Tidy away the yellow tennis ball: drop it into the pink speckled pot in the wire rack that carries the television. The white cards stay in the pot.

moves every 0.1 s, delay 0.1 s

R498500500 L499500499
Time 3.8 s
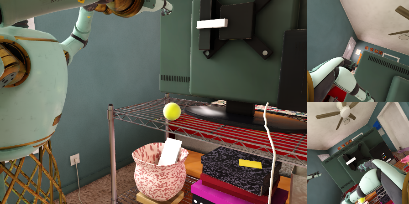C511 R497476386475512596596493526081t513490603i518589604m503590605e447494304 L491457493597523511504530405080t513510603i518411604m503411605e425486504

L503508497499500502500
L511520492498500504500
R499500499 L517531488497501506500
L520539486497501509500
L520543485497501510500
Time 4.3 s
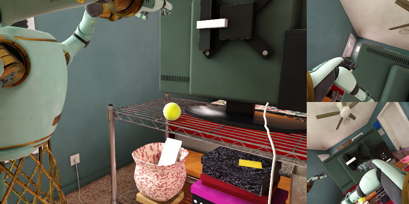C511 R497476386475512596596493526081t513490603i518589604m503590605e447494304 L497467489595530510501527404080t513510603i518411604m503411605e427486504

L518544485496501510500
L516545485496501510500
L514546485497502510500
L512547485497502510500
L510547485497502510500
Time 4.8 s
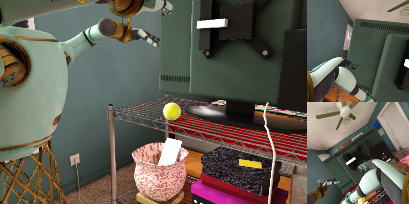C511 R497476386475512596596493526081t513490603i518589604m503590605e447494304 L506493481588547506495521402080t513510603i518411604m503411605e436484502

L508547485497503509500
L506548485496503509500e521510494
L503548485496503508500
L501548485497503507500
L500545485497503505500
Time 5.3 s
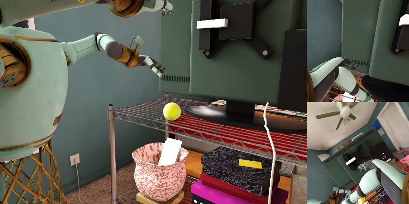C511 R497476386475512596596493526081t513490603i518589604m503590605e447494304 L510520473580560499488514402080t513510603i518411604m503411605e447488498

L498540486497502504500
L497534487497502503500
L497528489497502502500
L497518493498502501500
L497508498
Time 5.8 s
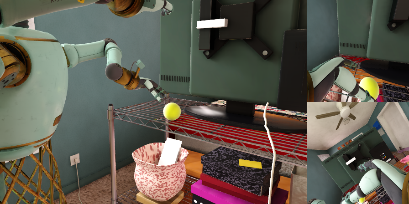C511 R497476386475512596596493526081t513490603i518589604m503590605e446494304 L510539465576564493483508402080t513510603i518411604m503411605e457494493

hold
hold
hold
hold
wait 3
L503508502
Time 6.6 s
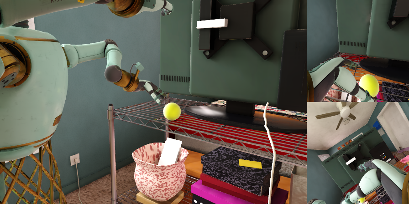C511 R497476386475512596596493526081t513490603i518589604m503590605e447494304 L510540465576565492483508402080t513510603i518411604m503411605e458495493

L509516504
L512521504
L514522502
L513519500
L511515500t500497501i500503501m500503500
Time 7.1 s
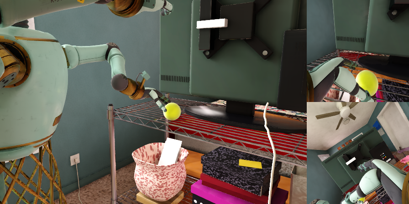C511 R497476386475512596596493526081t513490603i518589604m503590605e447494304 L515549466576565492483508402080t513510603i518411604m503411605e460499491

L509511500t500495501m500502500e505508496
L507507499t500498501m500503500e504509496
L503504499t500494501i500505501m500503500e503504497
Lt500501500i500501500m500501500
Li500499500
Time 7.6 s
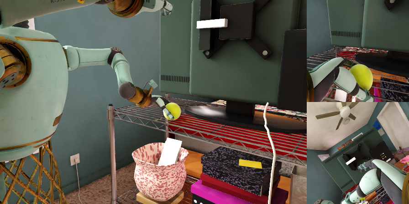C511 R497476386475512596596493526081t513490603i518589604m503590605e446494304 L520554466576565492483508402079t513506604i518415606m503414605e463503489

Lt500497500i500503500m500504500
Lt500488500i500512500m500512500
Li500511500m500512500
Lt500490499i500509499m500512500
Lt500500501i500499500m500499500
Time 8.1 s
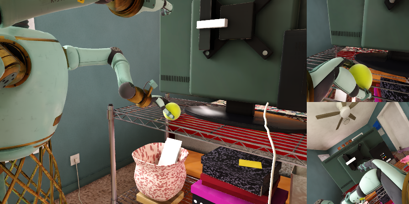C511 R497476386475512596596493526081t513490603i518589604m503590605e446494304 L520554466576565492483508402060t513497605i518425606m503425605e463503489

Lt501494501i500503501m500499500
Lt501487501i500506501m500501500
Lt501485499i500509500m500504499
L499498501i500511499m500505499
L498492500t501487499i499512499m500506499
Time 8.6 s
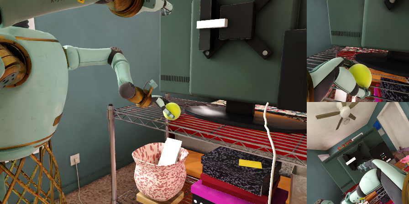C511 R497476386475512596596493526081t513490603i518589604m503590605e446494304 L520554466576565492483508402055t513493605i518426606m503426605e463503489

L497485499t501486499i499513500m500507500
L497480498499500500500t501484498i500512499
L497478497i500512499m500506500
L497485498
hold
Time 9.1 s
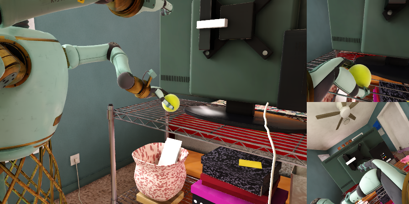C511 R497476386474512596596493526081t513490603i518589604m503590605e446494304 L519545465576565491483507402048t513491605i518430605m503430605e462498490

L499499500
hold
L498500499t500488499i500509499
L490500488498501499500t500490499i500508499m500503499
L481501474495502500500t500492500i500506500
L476504464493505501500t501494500i500504500m500501500
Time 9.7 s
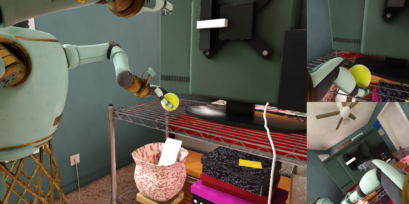C511 R497476386474512596596493526081t513490603i518589604m503590605e446494304 L518545462576564490482506402046t513490604i518431605m503431605e462498489

L475507459492508501500t501495500i500503500
L475513460491508502500i500504500
L477519465491507503500t501493500i500506500
Re502499501 L480525475492504503500t500491499m500503499e509522487
L484530486493501504500t501489499i500508499e505524490
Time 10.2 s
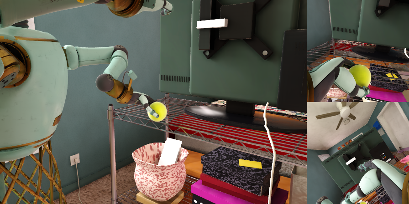C511 R497476386475512596596493526081t513490603i518589604m503590605e446494304 L506550442572563472471491405047t513490605i518430605m503431605e470502480

L487537498496496504500t501488498i500509499e502527493
L489543509499493504500t501485498i500512499m500506499
L492545518503491503500t501487498i499511499
L494543525506490501500t501489499i499509500m500505500
L496539532508490499500t501492500i500506500m500503500
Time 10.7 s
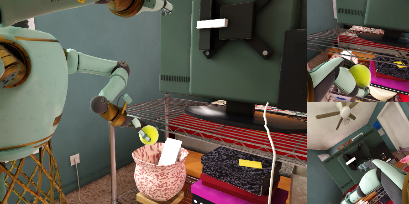C511 R497476386475512596596493526081t513490603i518589604m503590605e447494304 L500571442571566475480485403045t513489604i518431605m503432605e470517476

L498535537511491498500t500494500i500504500m500502500
L501530541513491498500t500496500i500503500
L503525544513492497500t500496500m500501500
L504521547514493497500
L504518549514493498500t501493500i500505500m500502500
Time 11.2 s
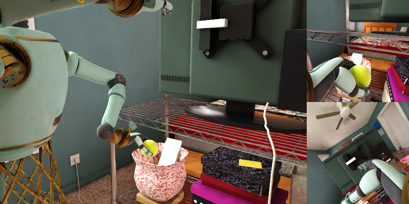C511 R497476386475512596596493526081t513490603i518589604m503590605e446494304 L500590463576565501496506400047t513491605i518431606m503432605e466527476

L504516549514493499500t501490499i500507499m500503499
L505514549513493499500t501487499i500509499m500504499
L506514547512493499500t501485498i500510499m500505499
L507514544509494500500t501487498i500508499m500504499
L508516536505495501500t501490499i500507499
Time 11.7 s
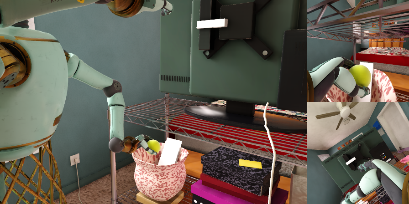C511 R497476386475512596596493526081t513490603i518589604m503590605e446494304 L503599490576559526509531405046t513490605i518432605m503432605e462534477

L509518527501495502500t500493500i499505500m500502500
L508518517497496502500t500495500i499503500
L506516510495498502500t500496500m500501500
L503509504496499501500i500503500
Lt501495500i500504500
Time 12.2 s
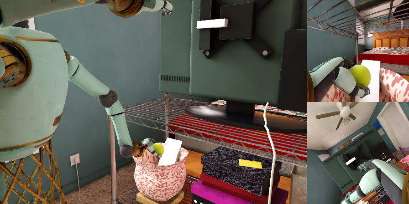C511 R497476386475512596596493526081t513490603i518589604m503590605e446494304 L508608504572561532514532406046t513491605i517431605m503432605e458542472

Lt501492500i500505500m501502500
Lt501490499i500507499m501503499
Lt500491499i500506499
Lt500497500i500502500m500501500
Lt500501500i500499500m499499500
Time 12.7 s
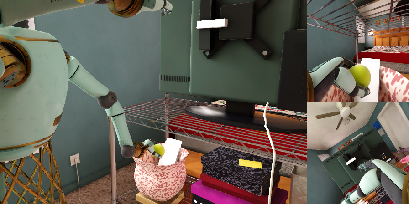C511 R497476386475512596596493526081t513490603i518589604m503590605e446494304 L508609504572562531515531406046t513491604i518432605m504432605e458542472

Lt500503500i500497500m499497500
Lt500504500i500496500m500496500
Lt500504500i500495500m500495500
Lt500512500i500489500m500488500
Lt500512500i500489500m500488500
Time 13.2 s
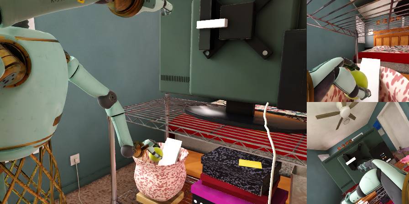C511 R497476386475512596596493526081t513490603i518589604m503590605e446494304 L508609504572562531515531406055t513495604i518427605m503428605e458542472

Lt500508500i500492500
hold
hold
hold
L498490496504500498500t500502499i500497499m500496500
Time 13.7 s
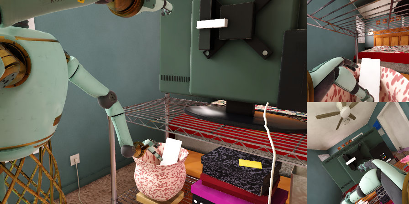C511 R497476386475512596596493526081t513490603i518589604m503590605e446494304 L508609504572562531515531406078t512506604i518415606m503416605e458542472

L498481491507500495500t500504499i500495499m500494500
L497477486507500494500
L496479480506500495500
L494485473503501497500
L491491468500503499500
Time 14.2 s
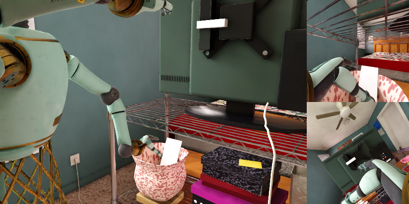C511 R497476386474512596596493526081t513490603i518589604m503590605e446494304 L507600498576553537517539409080t512510603i518412605m503410605e461539473

L489498463497503501500
L488504459495504502500e501505489
L488506457494504503500
L488506459493504503500
L489506462493504503500
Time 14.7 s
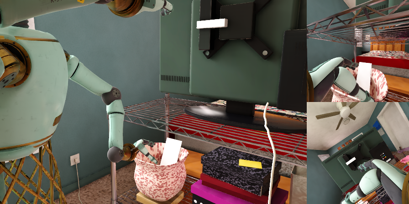C511 R497476386474512596596493526081t513490603i518589604m503590605e446494304 L502600477577557529511534406080t512510603i518412605m503410605e463539468

L490505466494503503500
L492504472495503503500
L493504478496502502500
L495502487498501501500
hold
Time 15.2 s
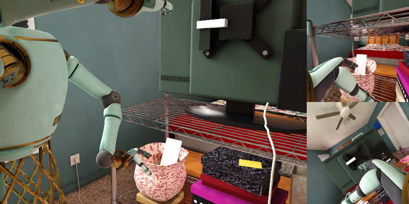C511 R497476386475511596596493526081t513490603i518589604m503590605e447494304 L498602459575563519504524403080t512510603i518412605m503410605e464541461

hold
hold
hold
hold
hold
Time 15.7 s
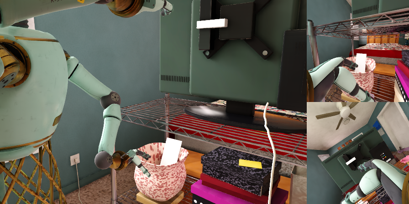C511 R497476386474512596596493526081t513490603i518589604m503590605e447494304 L497602458575564518504524403080t512510603i518412605m503410605e464541460

hold
hold
hold
hold
hold
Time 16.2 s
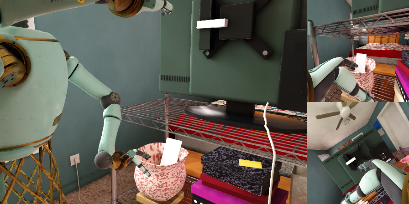C511 R497476386475512596596493526081t513490603i518589604m503590605e447494304 L497602457575564518504524403080t512510603i518412605m503410605e464541460

done
